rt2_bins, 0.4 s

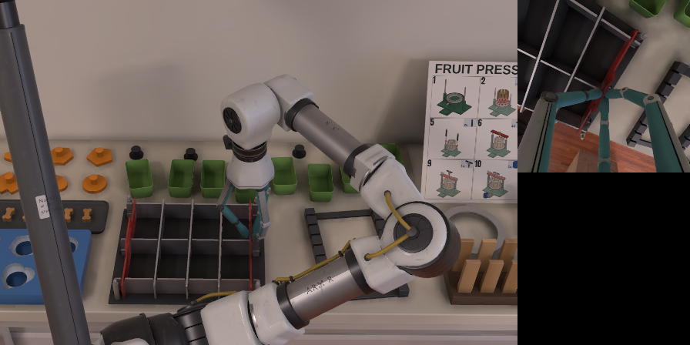R 387 -374 910, -2 -4 -100, -35 -94 4, 3, tips 0 -10 198, 6 4 199, -5 5 200. Base. Camera -563 -7 1980, 69 -27 -67, -34 -94 3

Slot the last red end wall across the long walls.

0 142 137 155 129 128 132 230 128 123 128 132 131 128 121 131 128 128 128 128
